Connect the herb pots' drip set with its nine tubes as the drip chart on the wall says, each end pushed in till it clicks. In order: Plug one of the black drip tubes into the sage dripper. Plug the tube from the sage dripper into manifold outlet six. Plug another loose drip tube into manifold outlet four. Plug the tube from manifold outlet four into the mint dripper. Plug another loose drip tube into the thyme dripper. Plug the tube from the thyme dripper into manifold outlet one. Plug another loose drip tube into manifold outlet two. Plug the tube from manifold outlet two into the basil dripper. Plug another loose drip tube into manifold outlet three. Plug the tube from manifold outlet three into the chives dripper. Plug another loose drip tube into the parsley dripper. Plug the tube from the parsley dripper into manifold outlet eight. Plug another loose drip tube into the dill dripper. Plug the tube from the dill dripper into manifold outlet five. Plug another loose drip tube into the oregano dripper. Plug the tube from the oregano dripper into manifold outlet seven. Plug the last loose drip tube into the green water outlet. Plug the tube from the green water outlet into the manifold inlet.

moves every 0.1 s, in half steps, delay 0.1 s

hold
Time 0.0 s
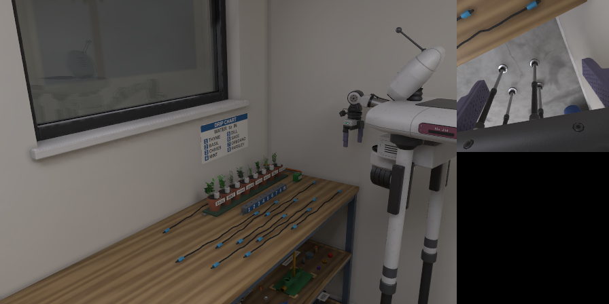C516 R651627707500600499577501564110e720592653

Re502510506
Re503524512
Re501526516
hold
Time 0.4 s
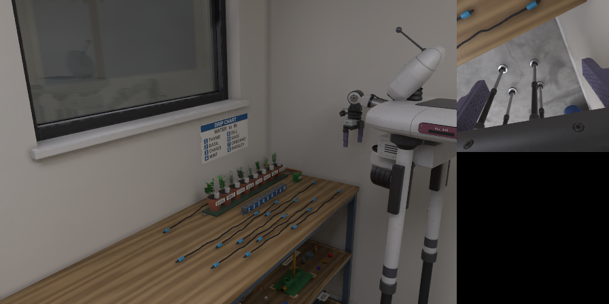C516 R651627707500600500577501564110e720594654

hold
hold
B498498500
B492492500
B484485500
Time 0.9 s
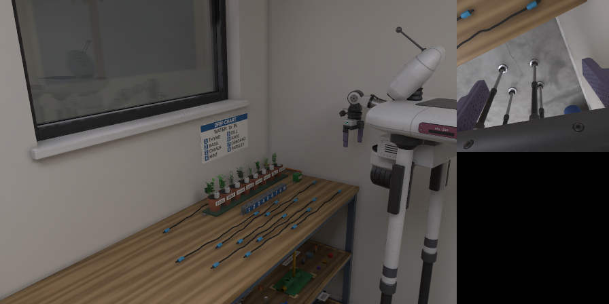C516 R652627707500600499577500564110e720596656

B480482500
B484486500
hold
hold
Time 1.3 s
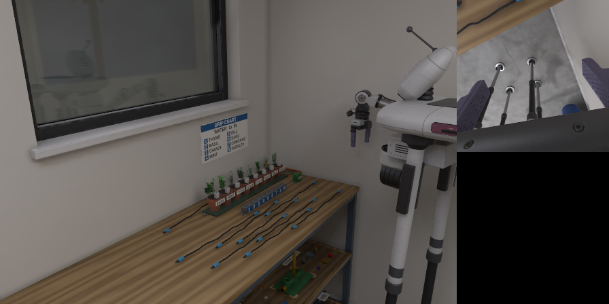C516 R661627705500600500577501563110e729596654

hold
hold
hold
hold
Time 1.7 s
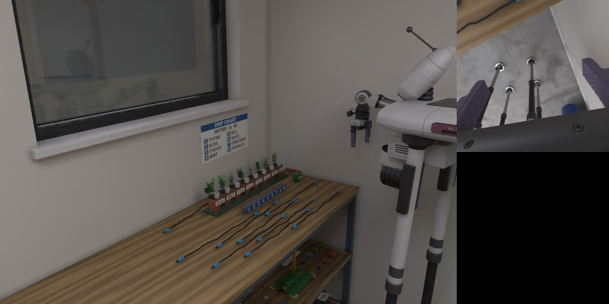C516 R661627706500600499577500564110e729596654

hold
R492506498499494498497
R482514495495486496490
R464526490492474491500
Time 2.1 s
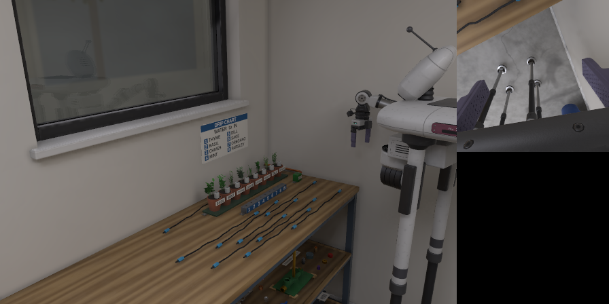C516 R660627705500600499576500564110e729596655

R448536487489464488480
R436546483487454484500
R426552480487448480490e434490556
R422556480488444479500e422484557
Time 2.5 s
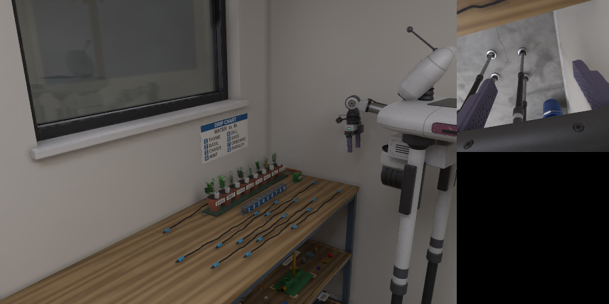C516 R651634703509599493559500580090e722598664

R421556478490444478489e415490557
R423556479492444477500
R423556479496444476490
R421554478499444477500e399492543
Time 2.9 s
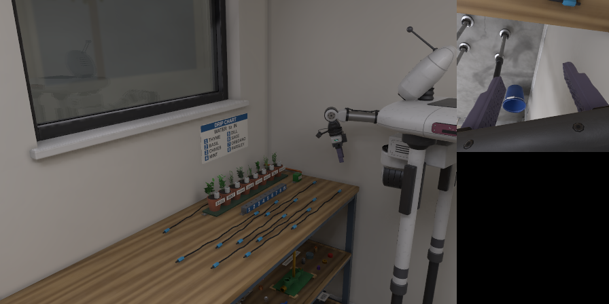C516 R635645699528596493524500597069e705596675

R421554478501446476490e391476532
R423554479503446476500e391484527
R423556479503444476490e391504527
R423556479506444477500
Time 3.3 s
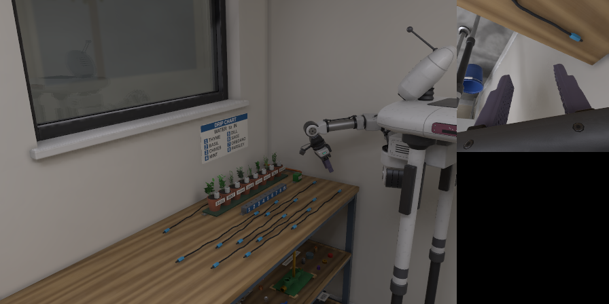C516 R619657694544589507485500599049e683594683

R423556479509444477492
R433560482513444479500
R446562491514446481497
R466560499513450484500e437512499
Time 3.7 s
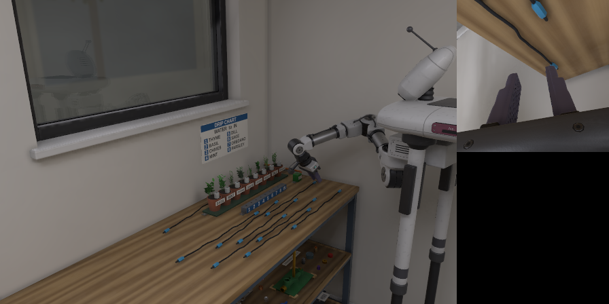C516 R604668690551580531448500585031e661598687

R481554503513458487500e458510499
R494542506509468492500
R502530506506478494500
R505514504503490498500
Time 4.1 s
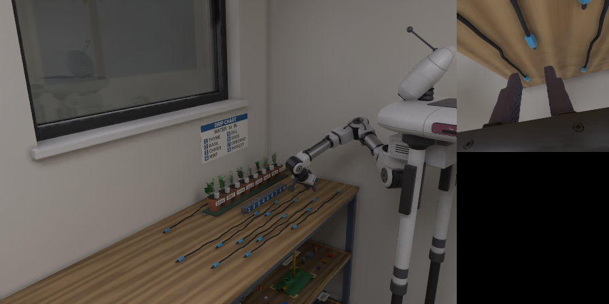C516 R599679690546572552425500566028e651601687

hold
R500500500
hold
hold
R504512507
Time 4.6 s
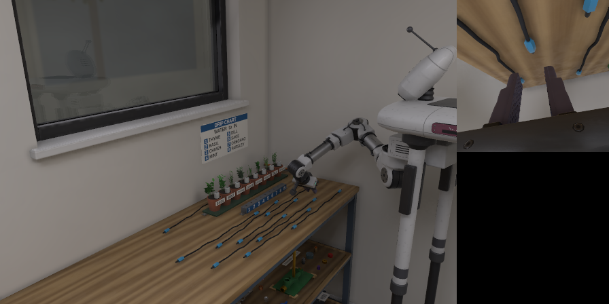C516 R600681691544571555422500562028e651602687

R509526513
R516544521
R518554524
R518554524
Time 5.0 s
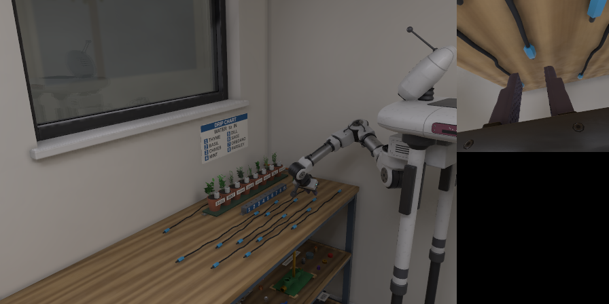C516 R602686693544571555422500562028e652604688

R513546520e506518506
R509530513
R504518507
hold
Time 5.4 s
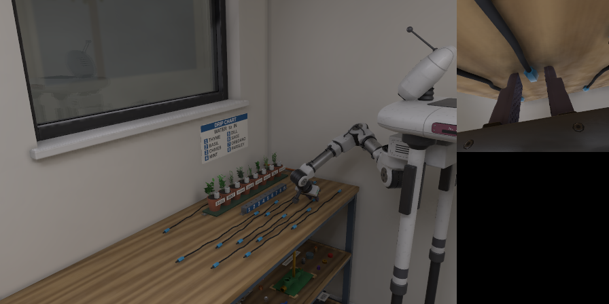C516 R605695697544571555422500562028e654609689

hold
R501508502500500500472
hold
hold
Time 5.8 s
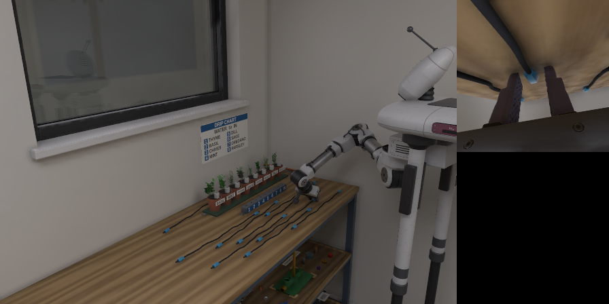C516 R605695697544570555422500562028e653609689

hold
hold
hold
R498498504
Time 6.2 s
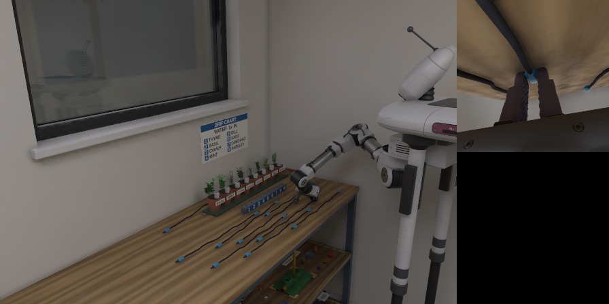C516 R605695697545570555422501563013e653609689

R498482504
R499464503
R502452499
R502462499
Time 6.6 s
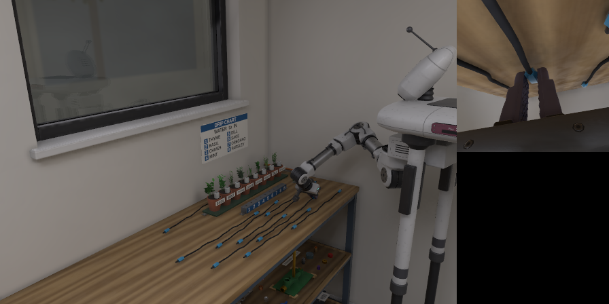C516 R605691697544571556422500562013e655607689

R500482500
hold
hold
hold
R497496499495504503500
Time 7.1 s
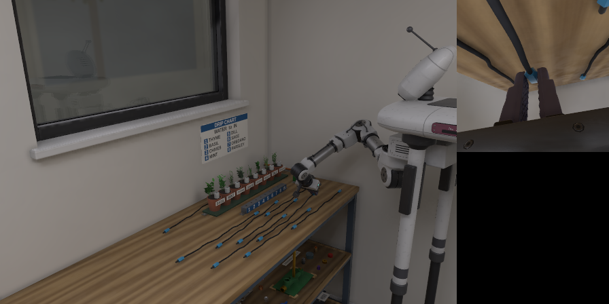C516 R605687697544570555422500562013e656604689

R496490498491508508500
R492480496486518514500
R489474495481524518500e526494499
R484466494478532524500
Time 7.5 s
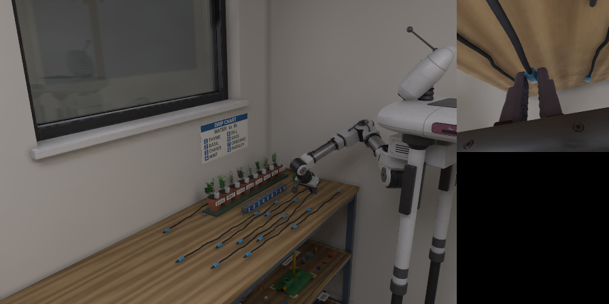C516 R604684697543577546428499569013e659604689

R484460494475538531500
R483458492475540534500
R483460492476540536500
R479462490480540538500
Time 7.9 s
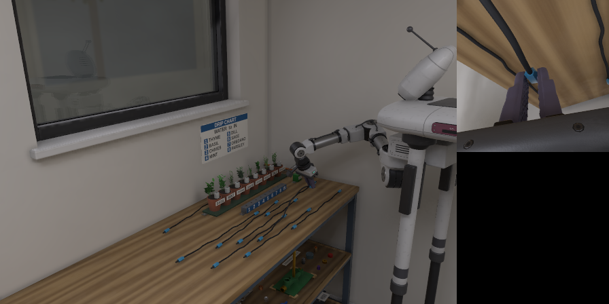C516 R600677695535591522448500585013e667604689

R476466489483540540500e551514497
R472472487486540541500e550514496
R468476485487540542500e550518496
R464480483490540543500
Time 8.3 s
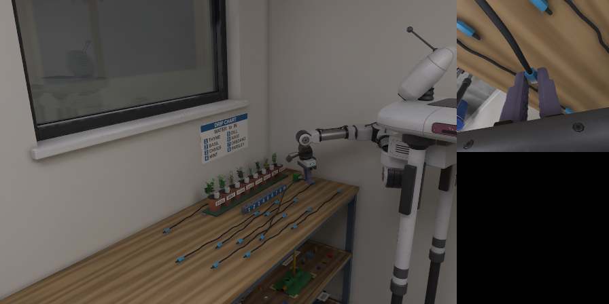C516 R594669693508600503478499597013e680608688

R463484481493540543500
R462486482497540543500
R462486482500540543500
R462484482503538544500e545522489
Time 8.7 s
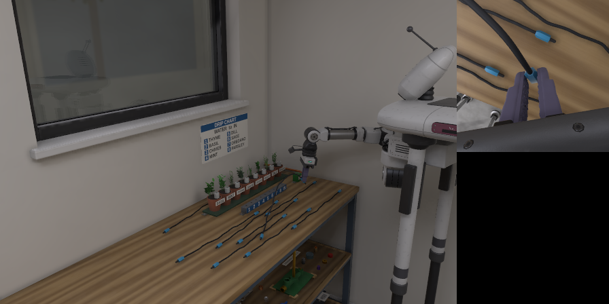C516 R587666689478598502506499600013e690614687

R463486481507538543500
R463486481511540541500
R462486480512540540500
R461486481515540540500
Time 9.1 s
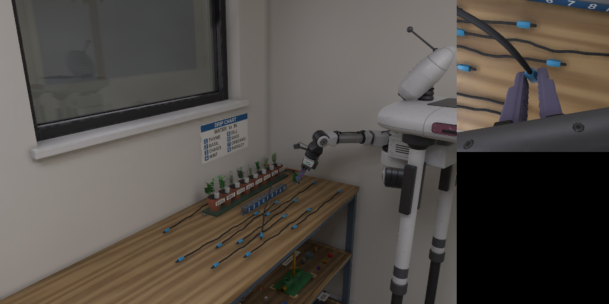C516 R580663686456589515531499595013e695616685

R463486481517538539500
R466488482516534535500
R471490486516530528500
R479492490513524520500
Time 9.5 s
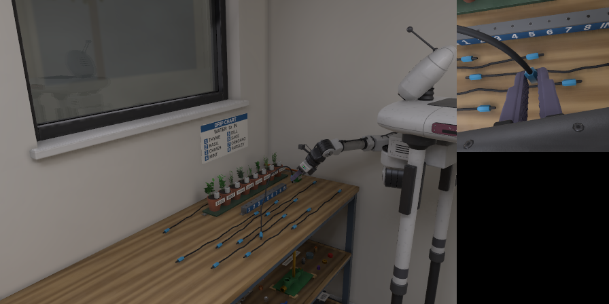C516 R572660682442571540556500583013e692621687

R486492493509516513500
R493496497504508507500
hold
hold
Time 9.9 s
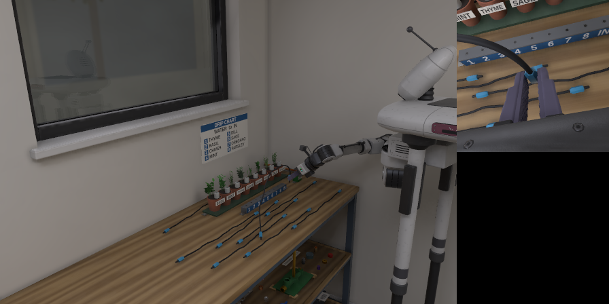C516 R570659681441565547562500578013e688623688

hold
R500500500
hold
hold
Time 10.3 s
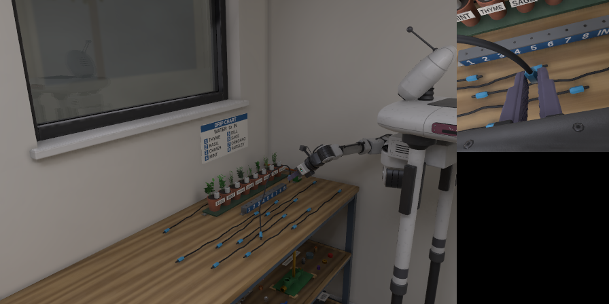C516 R570659681441565547562500578013e688623688

hold
hold
hold
hold
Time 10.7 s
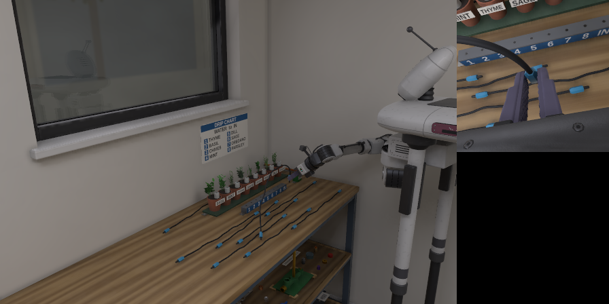C516 R570659681441565547562500578013e688623688

hold
hold
hold
hold
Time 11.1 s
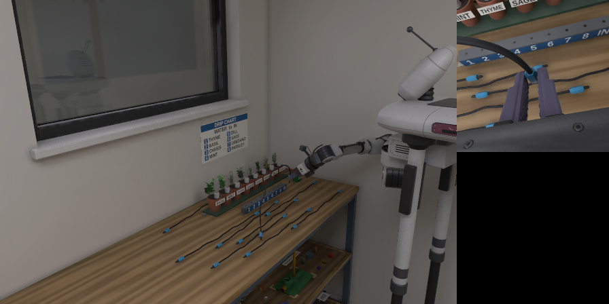C516 R570659681441565547562500578013e688623688

hold
hold
R490502507499500498500
R477504516498500497500e477492506
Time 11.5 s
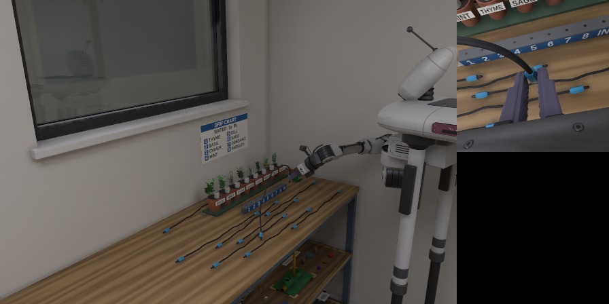C516 R570659681441566547562500578013e688623688

R456508532494500494500e463492510
R441508544493500493500e447490511
R426510554493498493500e436494512
R419508562496498493500e430496511
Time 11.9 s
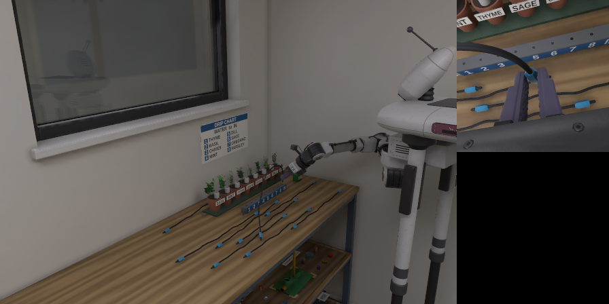C516 R561661688444570544562500579013e681621690

R416504566e426504508
R416502566499500498500e427504506
R418502564e432504502
R420502563e432506499
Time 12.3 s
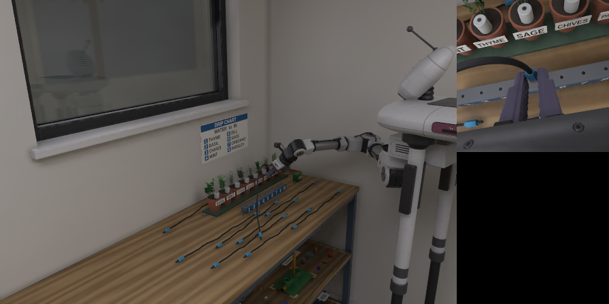C516 R544663701446573542561500579013e666621692

R420500563e426508497
R421498562e426506494
R430500557e434504491
R440500547
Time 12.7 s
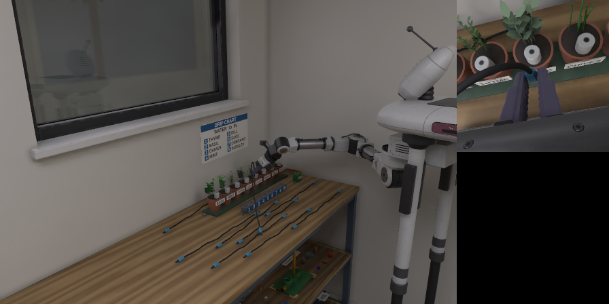C516 R526663715446573542561500579013e648622691

R457498533
R473500521
R488500511
hold
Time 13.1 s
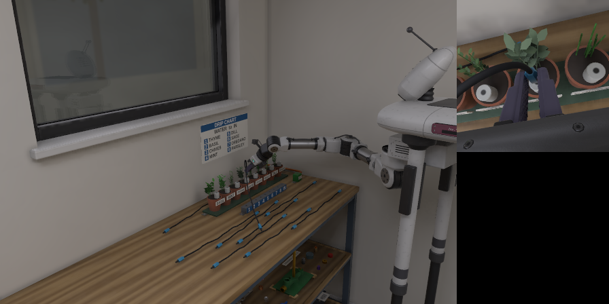C516 R520663720446573542561500579013e642623689

hold
hold
hold
R500502500498502501500
R500512500
